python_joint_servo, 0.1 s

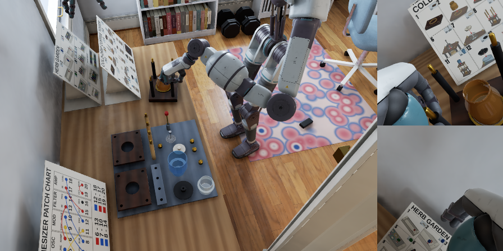R joints 93 44 -71 92 -121 78 -135, 817 -219 462, 0 0 -100, 100 0 0, 119, tips 21 -14 152, 30 130 154, 6 130 155. L joints 36 34 -56 122 9 -81 54, 541 24 120, 6 -1 -100, -98 16 -6, 3, tips 25 -41 133, 27 -73 135, 9 -56 78. Torso joints 557. Base. Camera 881 1011 1162, -24 -55 -80, -91 41 -1
right.servo_j([1.618, 0.776, -1.239, 1.603, -2.110, 1.364, -2.352])
right.gripper.move(0.119)
right.move_thumb(0.021, -0.014, 0.152)
right.move_index(0.030, 0.130, 0.154)
right.move_middle(0.006, 0.130, 0.155)
left.servo_j([0.628, 0.587, -0.983, 2.131, 0.149, -1.415, 0.951])
left.gripper.move(0.003)
left.move_thumb(0.025, -0.041, 0.133)
left.move_index(0.027, -0.073, 0.135)
left.move_middle(0.009, -0.056, 0.078)
torso.move(0.557)
base.move(0.000, 0.000, 0.000)

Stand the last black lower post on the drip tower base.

left.servo_j([0.628, 0.587, -0.983, 2.131, 0.149, -1.414, 0.952])
left.gripper.move(0.005)
left.move_thumb(0.025, -0.039, 0.133)
left.move_index(0.027, -0.075, 0.135)
